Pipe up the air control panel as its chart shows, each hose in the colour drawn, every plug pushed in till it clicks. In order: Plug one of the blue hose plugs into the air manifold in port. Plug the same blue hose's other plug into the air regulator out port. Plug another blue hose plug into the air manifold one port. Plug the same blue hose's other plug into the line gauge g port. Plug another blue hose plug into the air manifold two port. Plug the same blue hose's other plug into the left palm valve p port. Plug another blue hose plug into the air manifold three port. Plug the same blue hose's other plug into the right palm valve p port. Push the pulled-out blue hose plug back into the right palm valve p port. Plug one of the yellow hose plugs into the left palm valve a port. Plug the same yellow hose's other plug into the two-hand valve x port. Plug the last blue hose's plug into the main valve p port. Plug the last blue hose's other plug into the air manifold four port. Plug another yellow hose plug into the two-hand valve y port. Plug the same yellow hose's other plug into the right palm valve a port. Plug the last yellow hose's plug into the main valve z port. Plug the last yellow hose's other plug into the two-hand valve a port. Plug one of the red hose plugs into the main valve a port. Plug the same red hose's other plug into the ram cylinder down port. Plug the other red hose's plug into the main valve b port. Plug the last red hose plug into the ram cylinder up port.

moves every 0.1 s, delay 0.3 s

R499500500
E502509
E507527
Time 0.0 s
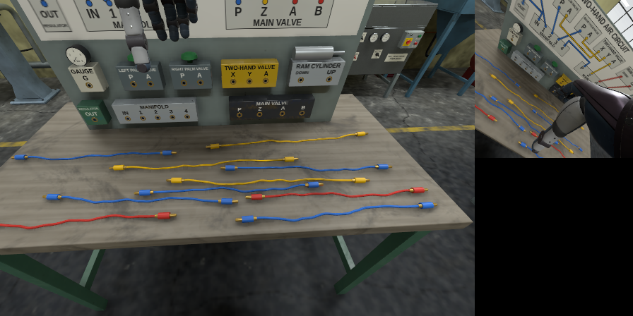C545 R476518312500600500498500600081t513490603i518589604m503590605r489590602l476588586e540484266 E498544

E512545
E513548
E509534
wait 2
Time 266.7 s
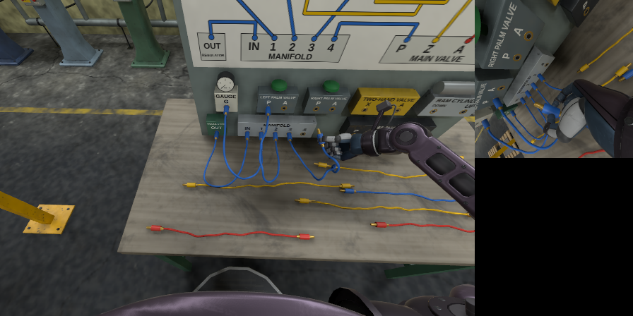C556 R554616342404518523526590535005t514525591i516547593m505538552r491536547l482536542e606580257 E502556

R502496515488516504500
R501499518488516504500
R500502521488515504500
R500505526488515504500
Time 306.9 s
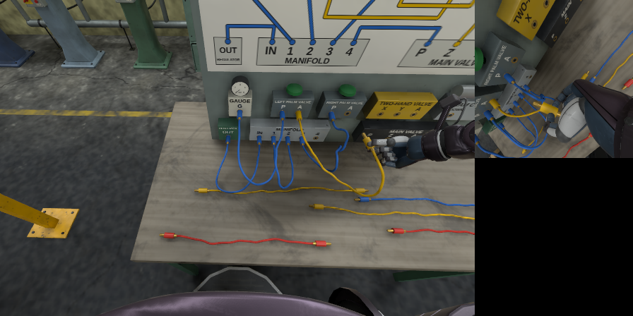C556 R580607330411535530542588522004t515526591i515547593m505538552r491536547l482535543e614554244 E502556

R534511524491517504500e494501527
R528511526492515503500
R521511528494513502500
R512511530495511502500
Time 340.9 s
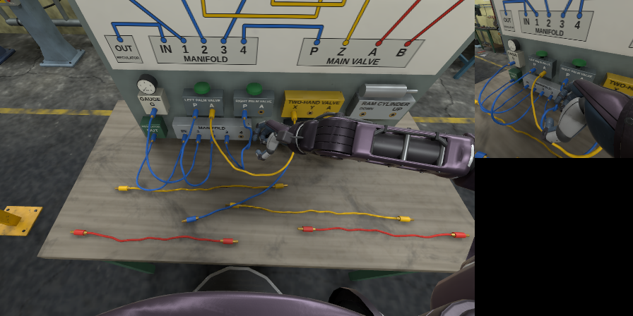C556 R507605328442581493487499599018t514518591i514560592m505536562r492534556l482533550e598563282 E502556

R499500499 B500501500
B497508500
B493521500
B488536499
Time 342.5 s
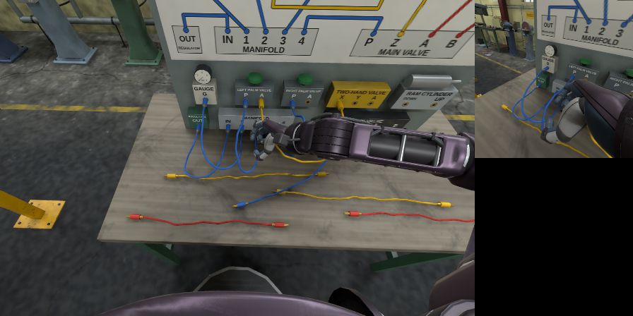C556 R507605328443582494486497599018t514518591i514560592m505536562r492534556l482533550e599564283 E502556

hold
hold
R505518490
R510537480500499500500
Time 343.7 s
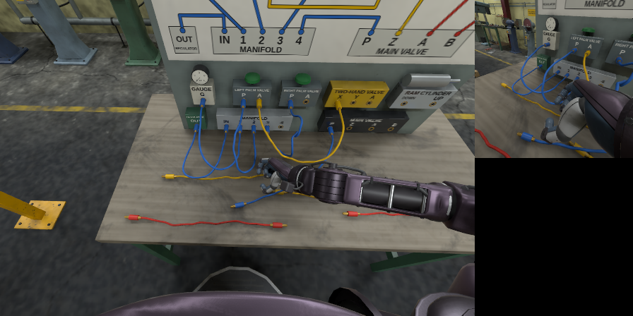C556 R513632317443582493484497599018t514518591i514560592m505536562r492534556l482533550e601578271 E502556

R487521496
R494509498
hold
hold
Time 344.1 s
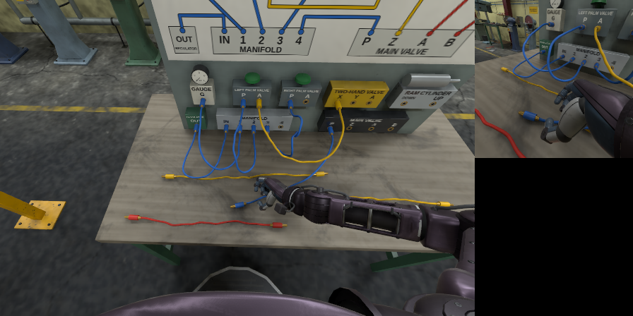C556 R510650313443581492482497598018t514518591i514560592m505536562r492534556l482533550e596589268 E502556

hold
hold
hold
R500499501
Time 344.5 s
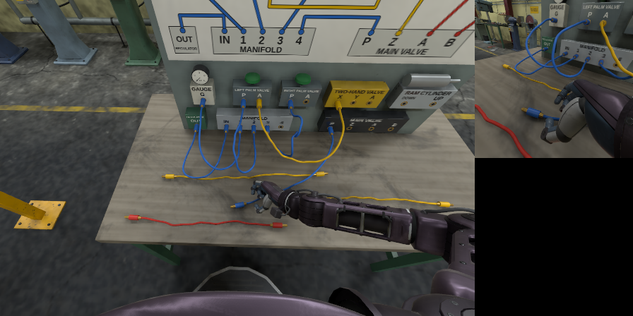C556 R509652312443582492482497598018t514518591i514560592m505536562r492534556l482533550e595591268 E502556

hold
hold
R499500500
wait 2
R495511501500503500500
R491521502500504500500
R483522501500504500500
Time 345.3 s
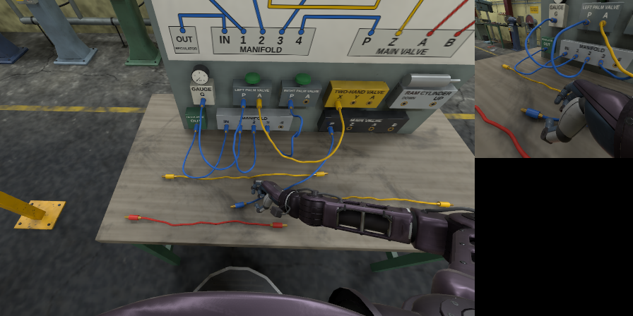C556 R509652313443582492482497598018t514518591i514560592m505536562r492534556l482533550e595591268 E502556

R478515500e482518505
R477513499e483515506
R482512498e485513503
R490508498
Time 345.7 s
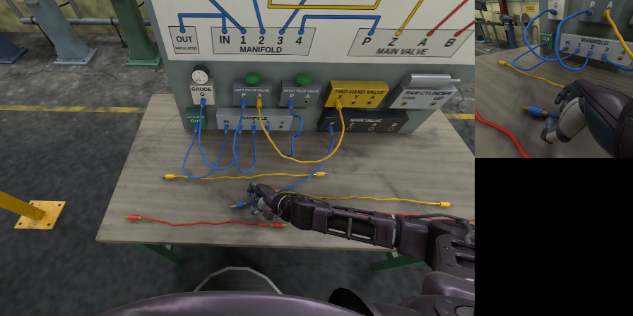C556 R505659314442581494486497599018t514518591i514560592m505536562r492534556l482533550e591597267 E502556

hold
R498501499
Rt500505500i500495500
hold
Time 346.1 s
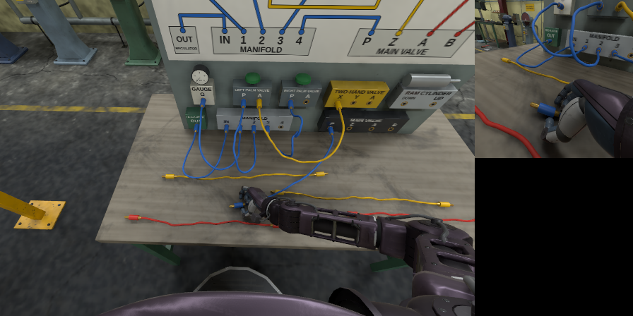C556 R500662313443582495487497599018t514518591i514560592m505536562r492534556l482533550e586602269 E502556

Ri501495500
Ri501495500
Rt501502500i501495500
Ri500495500
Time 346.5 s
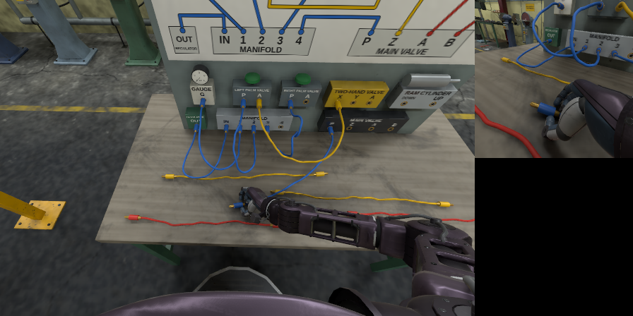C556 R499662313443582495487497599012t514522591i514556592m505536562r492534556l482533550e585602269 E502556

Rt500503500i500495500
Rt500499500i501495500
Rt501509496i502491495m500500499r500500499
Rt502519490i504483488m500500497r500500497l500500498
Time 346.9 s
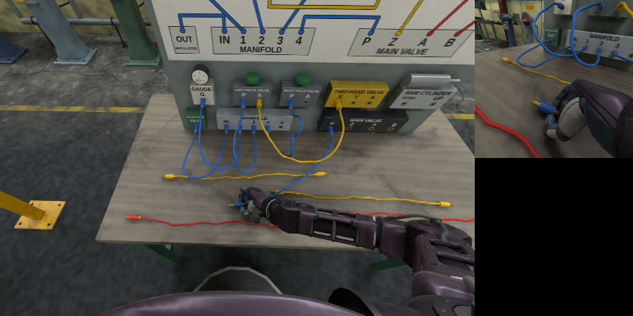C556 R499662313443582495487497599007t515524591i515551592m505536562r492534556l482533550e585602269 E502556

Rt504527483i505478481
Rt503525484i505479483m500500497l501500498
Rm500500497r500500498l501501498
Ri505478483r500500498
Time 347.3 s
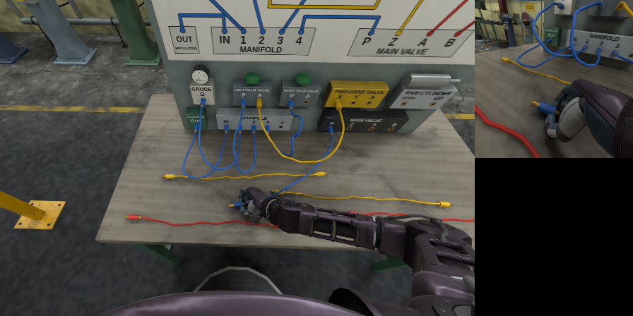C556 R499663313443582495487497599004t515526590i516548591m506536560r492534554l482533548e585602269 E502556

Rt503525484m500500497r500500498l500500498
hold
R499497500i506477482m500500497r500500498l500500498
R500483500498502501500
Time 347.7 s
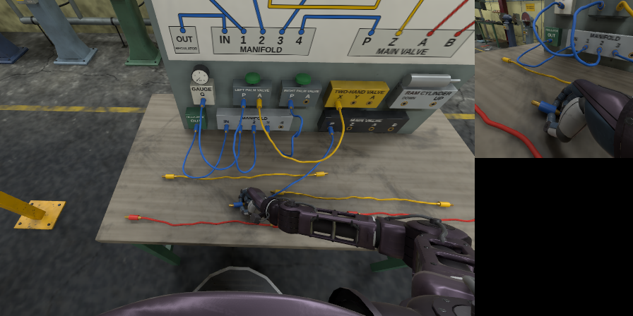C556 R499663313443582495487497599003t515527590i515548591m506537557r492534551l483534546e585602269 E502556

R502469500496505503500
R507465501493508505500t504525483m500501499r500501498l500501499
R513469501490511507500
R518472502489513508500
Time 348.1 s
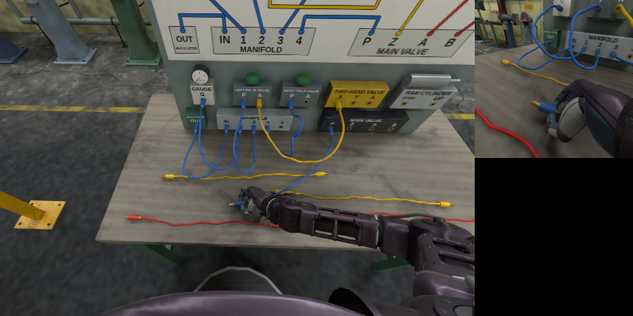C556 R500659313442581494488498599003t514527590i515548592m506537554r492534549l482534544e586601269 E502556

R520474501488514509500
R520476501488514509500
R521477502488514509500e518479492
R521477502489514509500e517478492
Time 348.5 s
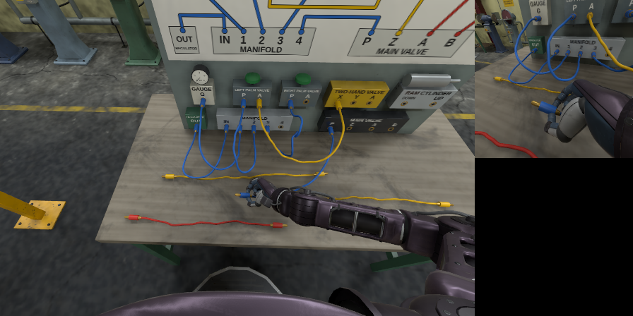C556 R505646314433574494504511599003t514527590i515548592m506538553r492534548l482535544e593595268 E502556

R521476503489514509500
R520477502488514509500
R521476503488514509500
R521477503488514509500
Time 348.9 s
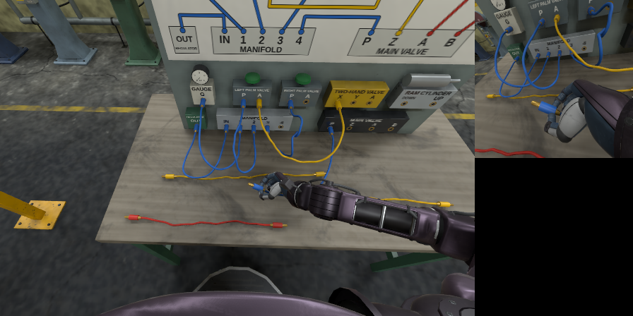C556 R513636314423564497520529594003t514527590i515548592m506538553r492534548l482535544e600587264 E502556

R520477504488513509500
R520477504488514509500
R519478504489513509500
R512485503493509506500
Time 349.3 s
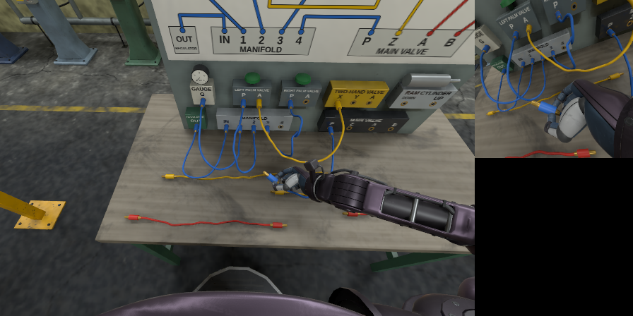C556 R522627316416554503533547582003t514527590i515548592m506538553r492534548l482535544e606579260 E502556

R505494501
hold
R499500500
hold
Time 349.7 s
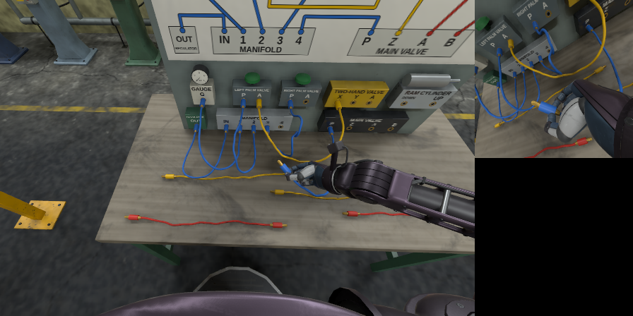C556 R528619317412546510539560570003t514527590i515548592m506538553r492534548l482535544e609571256 E502556

R503495501498503502500
R511486502493508505500
R518479504489512508500
R520476504488514509500
R520477506488514509500
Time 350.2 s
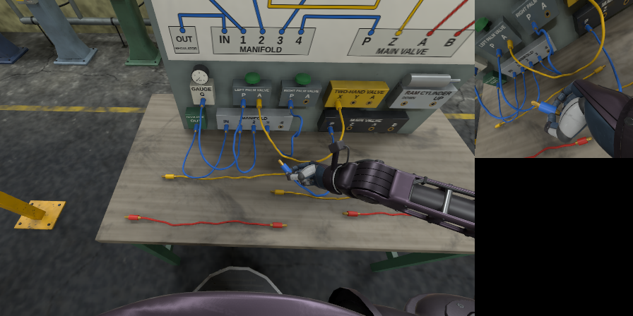C556 R529619317411545510539561569003t514527590i515548592m506538553r492534548l482535544e610570255 E502556

R519479509488514509500
R518481513488514509500
R518483516488514509500
R517486519488514509500
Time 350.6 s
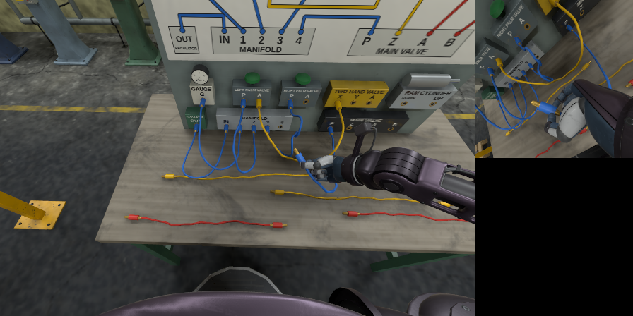C556 R537610320409537520542575551003t514527590i515548592m506538553r492534548l482535544e612563251 E502556

R516487522488514509500
R514489524488514509500
R514489526489514509500
R513492528489514508500
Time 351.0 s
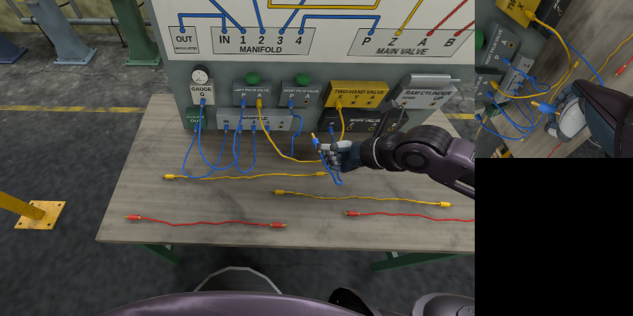C556 R544603326410530533539587529003t514527590i515548592m506538553r492534548l482535544e613560250 E502556

R512496530489513508500
R508501533490512507500e492507523
R506505537491511507500e489508528
R502512537492510505500
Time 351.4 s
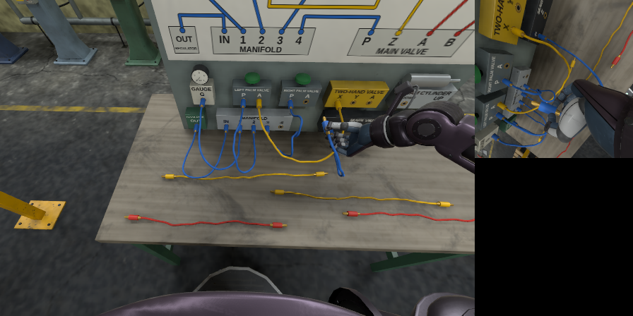C556 R551598337414525545531595508003t514527590i515548592m506538553r492534548l482535544e611561255 E502556

R499519535494508504500
R495526530495507503500
R492532523497505503500
R489537517498503502500
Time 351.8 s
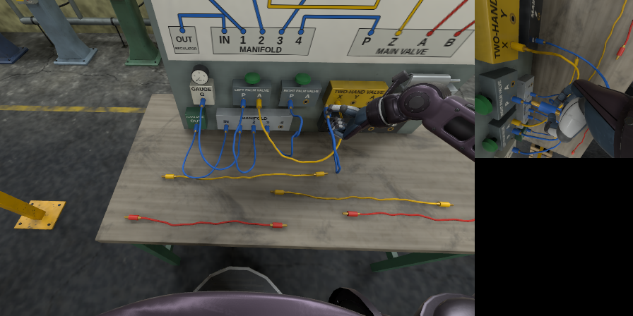C556 R554601351419523554522597491003t514527590i515548592m506538553r492534548l482535544e607565266 E502556

R487540511499502500500
R484541507
R483541505
R482538506
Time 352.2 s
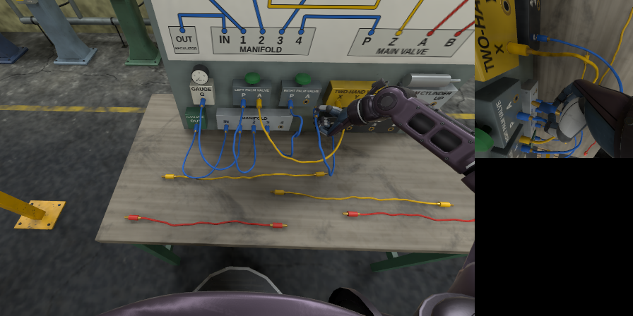C556 R552613362422522558516597484003t514527590i515548592m506538553r492534548l482535544e600572275 E502556

R482536506
R481533507
R481530507
R481527507
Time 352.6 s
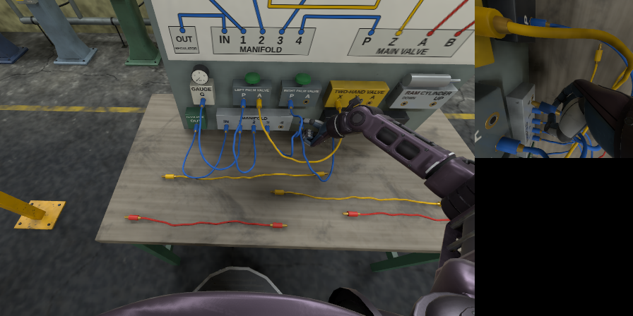C556 R545629365423523559517597484003t514527590i515548592m506538553r492534548l482535544e594581280 E502556

R481523508
R485517506e484507509
Re493502505
R498501500
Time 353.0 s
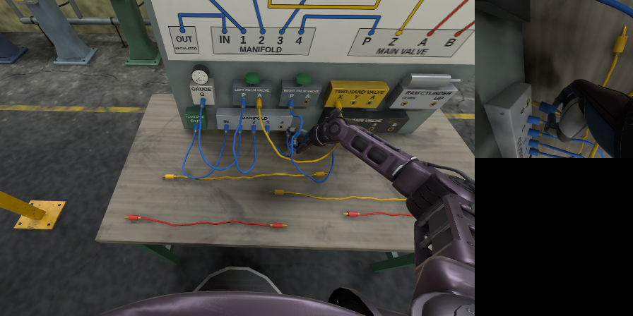C556 R538642368423523559517597484003t514527590i515548592m506538553r492534548l482535544e586588284 E502556

hold
hold
hold
hold
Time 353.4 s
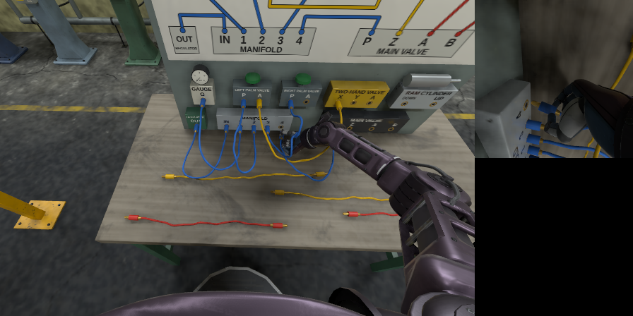C556 R535646370423523559517597484003t514527590i515548592m506538553r492534548l482535543e582590286 E502556

hold
R499499499
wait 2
R495498500
R492497501
R493497503
R497498505
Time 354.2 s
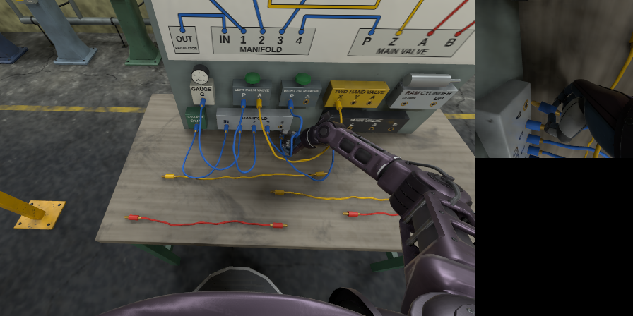C556 R535646370423523559517597484003t514527590i515548592m506538553r492534548l482535543e582590286 E502556

R499499507
R499499507
hold
hold
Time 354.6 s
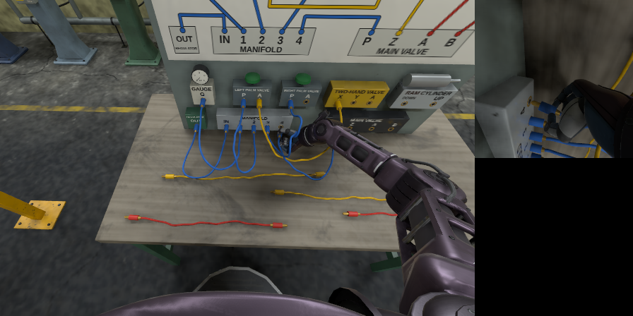C556 R533645371423523559517597484003t514527590i515548592m506538553r492534548l482535543e580589288 E502556

hold
hold
R502500501502500500500
R505500501504500500500
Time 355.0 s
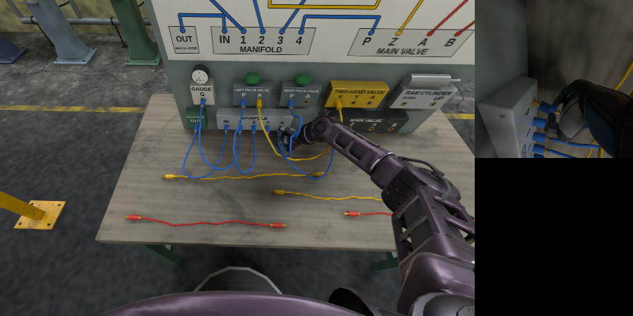C556 R533645373423523559517597484003t514527590i515548592m506538553r492534548l482535543e579590289 E502556

R507500502504500500500
R507500503504499500500
R505500505
R502500507501500500500i506476481r500501499l500501499
R501499509499501500500
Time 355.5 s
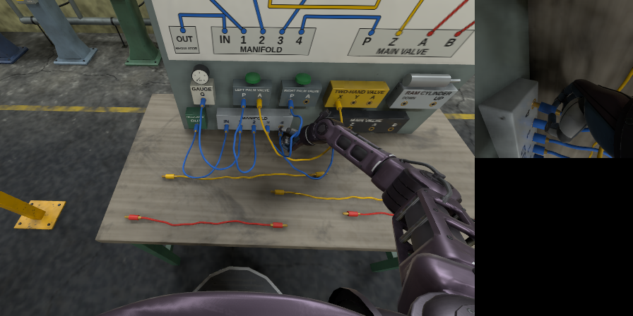C556 R534645373422521560517598487003t513527590i515548592m506538553r492534548l482535543e579590288 E502556

R501499509498501500500
R501498510497502500500
R501498511497502500500
R501498512497501500500
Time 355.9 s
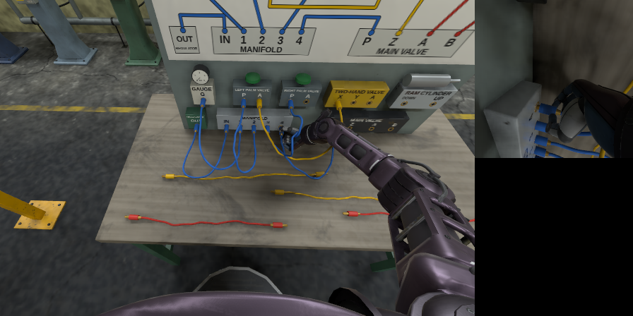C556 R535646375422520559517598488003t511527590i515548592m506538553r492535547l482536543e578591289 E502556

R500498511497501500500
hold
hold
hold
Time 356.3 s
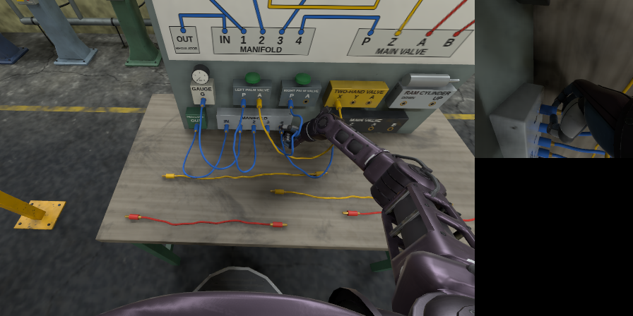C556 R536646377422523559516597483003t510528590i515548592m506538553r492535547l482536543e575590293 E502556

R501499502504500500500
R501499496506499500500
R500499494505499500500
R500499495
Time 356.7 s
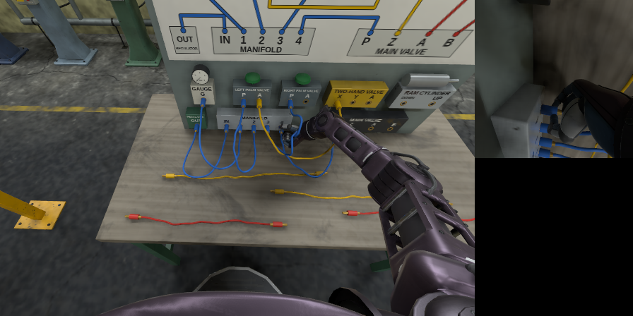C556 R536646378423524559516597482003t509528590i515549592m506538553r492535547l481536543e574590294 E502556

R500499495
hold
hold
Rt506526483r499501500
